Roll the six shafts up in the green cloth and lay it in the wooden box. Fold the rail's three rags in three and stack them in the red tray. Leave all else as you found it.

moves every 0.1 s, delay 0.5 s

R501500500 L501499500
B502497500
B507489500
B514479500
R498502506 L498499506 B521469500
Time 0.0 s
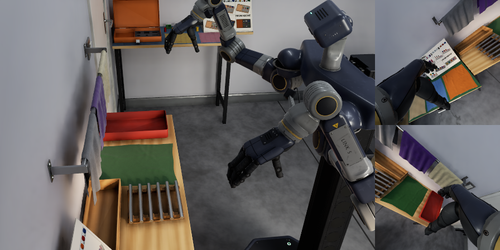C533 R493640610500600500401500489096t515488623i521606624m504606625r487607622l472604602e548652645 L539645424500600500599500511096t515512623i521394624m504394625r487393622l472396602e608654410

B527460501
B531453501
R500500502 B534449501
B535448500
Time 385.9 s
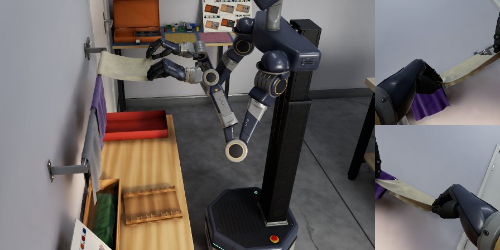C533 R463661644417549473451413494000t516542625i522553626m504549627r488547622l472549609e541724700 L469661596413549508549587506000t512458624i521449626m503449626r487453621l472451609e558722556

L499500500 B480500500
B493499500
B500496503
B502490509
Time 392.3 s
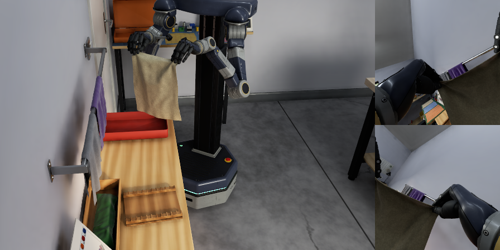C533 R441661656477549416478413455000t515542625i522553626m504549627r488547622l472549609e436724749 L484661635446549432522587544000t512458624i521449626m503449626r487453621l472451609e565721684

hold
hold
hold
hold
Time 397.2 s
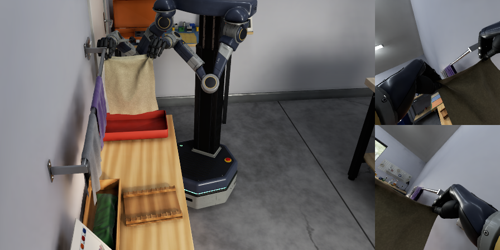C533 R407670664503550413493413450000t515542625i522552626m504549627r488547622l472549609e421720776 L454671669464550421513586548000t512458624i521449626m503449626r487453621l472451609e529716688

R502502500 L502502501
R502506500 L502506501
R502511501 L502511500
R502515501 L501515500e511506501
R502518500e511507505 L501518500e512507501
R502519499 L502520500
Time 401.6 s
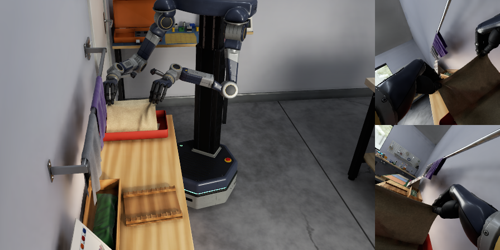C533 R409719641505568427491427432000t515542625i522553626m504549627r488547622l472549609e427723768 L457719646468568434518573566000t512458624i521449626m503449626r487453621l472451609e554728697

R499517520506500500500 L499517521505500498500e497502505
R499516519505499500500 L499516519505500498500e497501504
R499514517505499499500 L500515517505500499500e497501503
R500513515505500499500 L500512515504500499500e498501503
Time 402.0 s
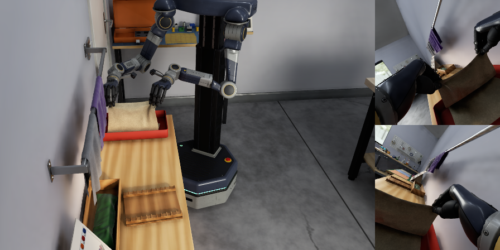C533 R409727649505574432490433426000t515542625i522553626m504549627r488547622l472549609e431726774 L456727655469574440520567572000t512458624i521449626m503449626r487453621l472451609e553729700

R500510513 L500510512503500499500
R500507509502500500500 L500507509503500499500
R500504506502500500500 L500505506
hold
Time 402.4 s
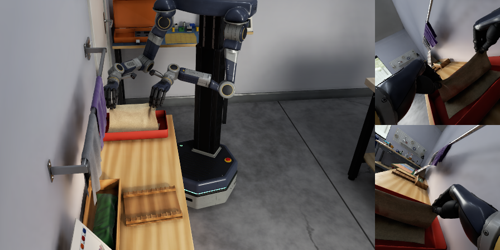C533 R407734658506578438490439421000t515542625i522553626m504549627r488547622l472549609e436728778 L455734663470579446521561577000t512458624i521449626m503449626r487453621l472451609e552730702

R501500501 L501500501
hold
hold
hold
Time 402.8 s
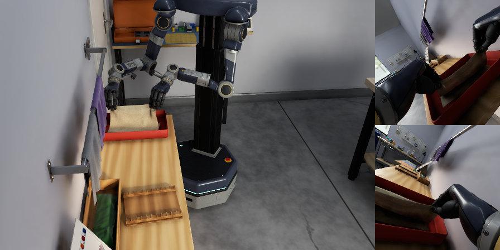C533 R407738662506581441489442419000t515542625i522553626m504549627r488547622l472549609e439729780 L454738668472581449522557579000t512458624i521449626m503449626r487453621l472451609e551730703

hold
R501495500 L501495500
R501489499499500500500 L501490499499500501500
R502482498497500500500 L502483497497500501500
R502477498496500501500 L502477496496500501500
R502473497496500501500 L502473496496500501500
R502472496495500501500 L502471495496500502500
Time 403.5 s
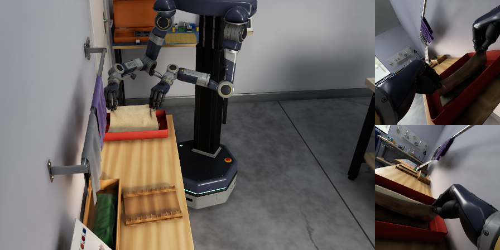C533 R407738662506581442489443419000t515542625i522553626m504549627r488547622l472549609e438729780 L454738668472581449522557579000t512458624i521449626m503449626r487453621l472451609e551730703

R502473497495500501500 L502473495496500502500
R501475497496500501500 L502476496496500501500
R502481498497500500500 L501481497496500501500e496495491
R501487499498500500500 L501488498
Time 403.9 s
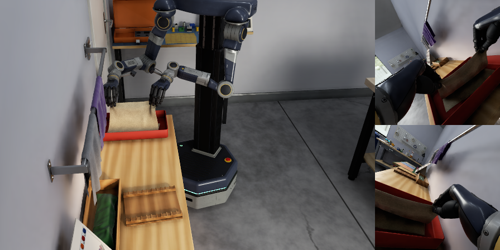C533 R407730661506578438489439421000t515542625i522553626m504549627r488547622l472549609e436728779 L454730666471579446521561576000t512458624i521449626m503449626r487453621l472451609e549729701

R501496502 L501496501
R501504506501500500500 L501504505501500500500
R501510509502500500500e503501506 L501510509502500499500
R500512511503500500500e504502507 L500513511503500499500
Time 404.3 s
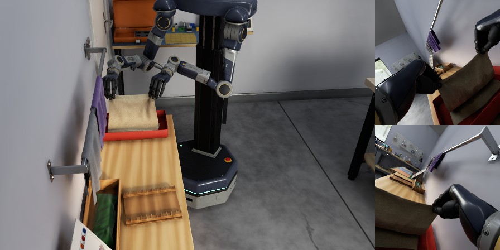C533 R407719659505575434490434425000t515542625i522553626m504549627r488547622l472549609e434727778 L455719664469575441520566573000t512458624i521449626m503449626r487453621l472451609e548728698

R500514511504500499500 L500515510504500499500
R500515509504500499500 L500515508504500499500
R500515506504500500500 L501515505504500499500
R501515505504500500500 L501515503504500499500
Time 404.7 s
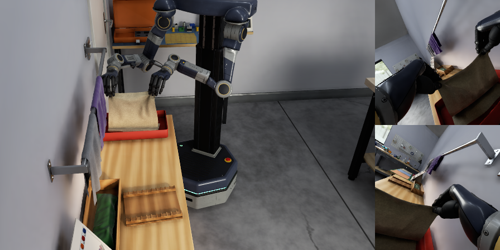C533 R407718660505575434490434425000t515542625i522553626m504549627r488547622l472549609e434727780 L455718665469575441520566573000t512458624i521449626m503449626r487453621l472451609e547728698

R501515504505500500500 L501515502504500499500
R501515503505500499500 L501515502504500499500
R501514502504499499500 L501514502504500499500
R501512502503499500500 L501513502504500499500
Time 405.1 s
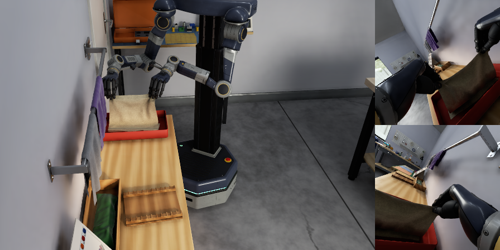C533 R406725665506578438489438422000t515542625i522553626m504549627r488547622l472549609e437729781 L454725669470578445521561576000t512458624i521449626m503449626r487453621l472451609e547729700

R501509501503500500500 L501509502503500499500
R501506501 L501505501
R501502501501500500500 L501503500
hold
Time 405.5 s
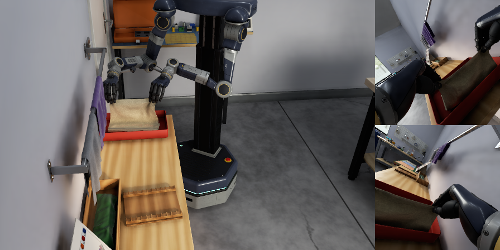C533 R406731666506582442489443418000t515542625i522553626m504549627r488547622l472549609e438729781 L454731669472581449522557579000t512458624i521449626m503449626r487453621l472451609e548729701

hold
hold
R502494498499500500500 L502494498
R502489494498500501500 L502489495498500501500
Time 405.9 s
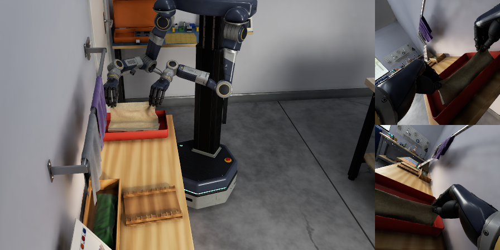C533 R406736667507584446489447416000t515542625i522553626m504549627r488547622l472549609e439729781 L454736670473584453523553582000t512458624i521449626m503449626r487453621l472451609e549730702

R502483491496500501500 L502483492496500501500
R503479488495500501500 L503479489495500501500
R503477486494500501500 L503477487495500502500e500496491
R503477486494500501500 L503477487495500502500
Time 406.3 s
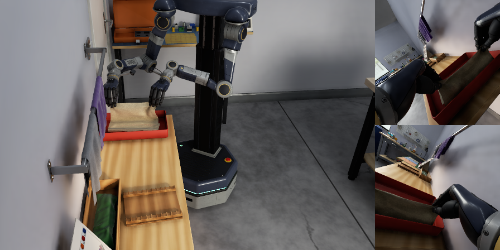C533 R406735666507584446489447416000t515542625i522553626m504549627r488547622l472549609e438729781 L454735670473584453523553582000t512458624i521449626m503449626r487453621l472451609e549730702

R503478486494500501500e488494494 L503478487494500502500
R503479487494500501500e488494494 L503479487494500502500
R503479486494500501500 L503479487494500502500
R503478485493501501500 L503479487494500502500
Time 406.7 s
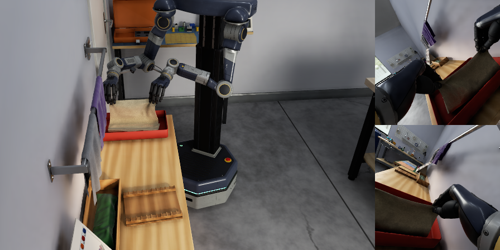C533 R407727661506580440490441420000t515542625i522553626m504549627r488547622l472549609e434727779 L455727665471580447522559578000t512458624i521449626m503449626r487453621l472451609e549729700

R503479485493501501500 L503480486494500502500
R503482485494500501500 L503482485494500502500
R503487485494500501500 L503487486494500502500
R502491484495500501500 L503491485495500502500
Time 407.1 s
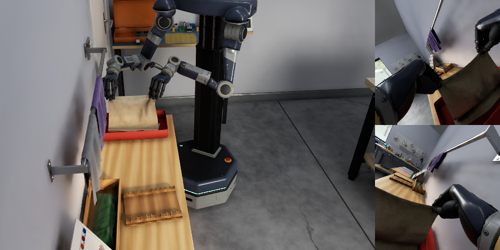C533 R408719655506575434490435425000t515542625i522553626m504549627r488547622l472549609e431725777 L455719659470575442520565573000t512458624i521449626m503449626r487453621l472451609e549728697

R503496483496500501500 L502496485496500501500
R503499483496500500500 L503499484497500501500
R503500485 L503501486498500501500
R503500489498500501500 L503501489498500501500
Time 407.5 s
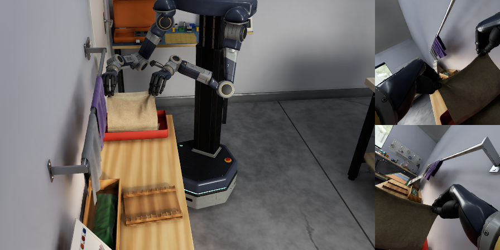C533 R409710647504568427491427432000t515542625i522553626m504549627r488547622l472549609e427723771 L456710652468568434518573566000t512458624i521449626m503449626r487453621l472451609e550727695

R502501496499500501500 L502501496
R501503503 L501503503501500500500
R500506509502500500500 L500506509502500499500
R500508512503500499500 L500508512502500499500
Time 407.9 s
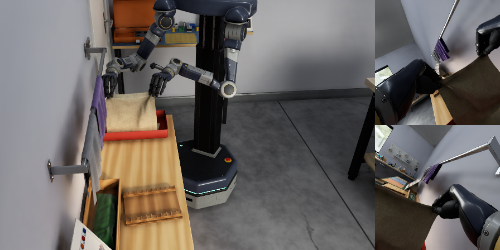C533 R409709639505565424491424435000t515542625i522553626m504549627r488547622l472549609e424721767 L457709645467565431517576563000t512458624i521449626m503449626r487453621l472451609e552727694

R500510514503500499500 L500511514503500499500e499501502
R500512516503500500500 L499513515504500499500
R500513516504500500500 L499513515504500499500
R500513516505500499500e505503511 L500513516504500499500
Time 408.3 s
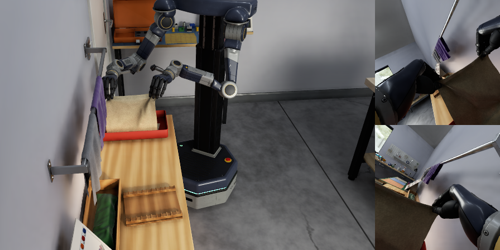C533 R409711640504565424492424435000t515542625i522553626m504549627r488547622l472549609e425722767 L457711645467565432518575563000t512458624i521449626m503449626r487453621l472451609e553727695

R500513516505500499500 L500513514504500499500
R499513514504500500500 L499513513504500499500
R500513512504500500500 L500514511504500499500
R500514511505500499500 L500514510504500499500
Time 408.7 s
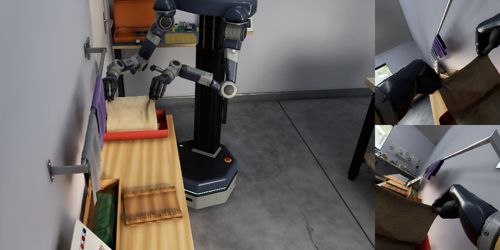C533 R409716645504568427491427432000t515542625i522553626m504549627r488547622l472549609e428724770 L456716650468568435519572567000t512458624i521449626m503449626r487453621l472451609e552728696

R500515512506500499500 L500515510505500498500
R500517512506500499500 L500517511506500498500
R500517511506499499500 L500517510506500498500
R500516511506500499500 L501516509506500499500
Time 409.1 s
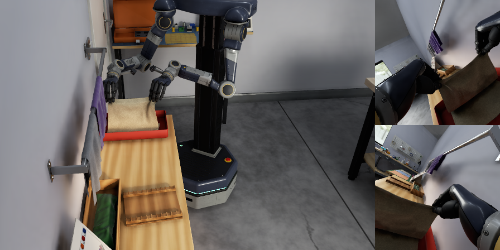C533 R408723652505573432490432427000t515542625i522553626m504549627r488547622l472549609e432726776 L456723657469573439520567571000t512458624i521449626m503449626r487453621l472451609e552729699

R500514509505500499500 L501515508505500499500
R500512508504500500500 L500513507504500499500
R500509506504500500500 L500509505503500499500
R501506504 L501505503502500499500
